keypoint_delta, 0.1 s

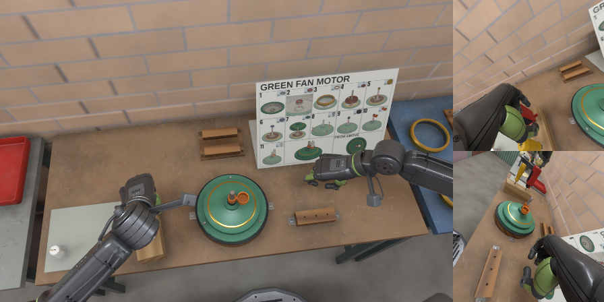R 263 884 345, 0 100 -1, -97 0 23, 7, tips 18 31 106, 18 63 108, 7 43 74, -9 40 66, -21 39 60. L -174 772 268, 6 100 7, 37 4 -93, 24, tips 15 -20 124, 15 -73 125, 6 -43 74, -10 -41 65, -21 -39 59. Base. Camera 1799, 0 89 46, 100 0 0

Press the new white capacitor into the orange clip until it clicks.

R500500500505499499496499501t500500500i500501500m500500500r500500499l499500500 L455487487492501493484500500t500500500i500500500m500500500r500500500l500500500 B500500500
